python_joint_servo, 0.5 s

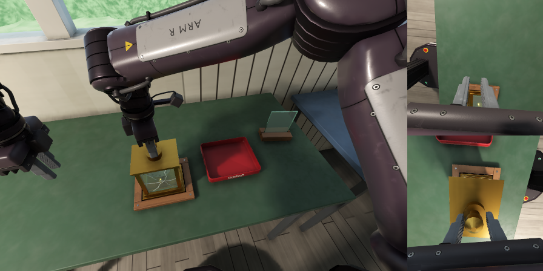R joints 129 -8 -119 83 -60 42 -101, 462 89 211, 0 0 -100, -97 -23 0, 39. L joints 155 57 -144 119 -81 29 52, 407 316 233, 0 0 -100, 100 8 0, 20. Torso joints 690. Base. Head -8 48. Camera 134 -8 600, 67 -10 -74, -14 -99 0
right.servo_j([2.252, -0.139, -2.074, 1.448, -1.043, 0.732, -1.758])
right.gripper.move(0.039)
left.servo_j([2.709, 1.003, -2.517, 2.069, -1.407, 0.498, 0.910])
left.gripper.move(0.020)
torso.move(0.690)
base.move(0.000, 0.000, 0.000)
head.move(-0.142, 0.829)

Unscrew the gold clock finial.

right.servo_j([2.135, -0.109, -1.942, 1.391, -1.244, 0.626, -0.778])
left.servo_j([2.708, 1.005, -2.518, 2.071, -1.405, 0.495, 0.911])
torso.move(0.692)
head.move(-0.140, 0.830)
